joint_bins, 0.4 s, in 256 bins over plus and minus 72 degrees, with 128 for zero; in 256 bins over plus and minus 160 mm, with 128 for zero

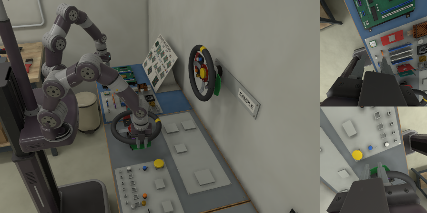R joints 16 19 30 95 1 36 86, 431 -289 1018, 1 1 -100, -98 22 -1, 24. L joints 37 13 18 112 0 37 23, 333 392 1063, 1 0 -100, 87 -50 1, 46. Torso joints 785. Base. Camera 247 -1178 1951, 23 76 -61, 96 -28 2

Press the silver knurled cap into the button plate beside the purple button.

156 135 131 125 128 121 88 64 128 128 128 128 128 128 128 125 128 128 128 128
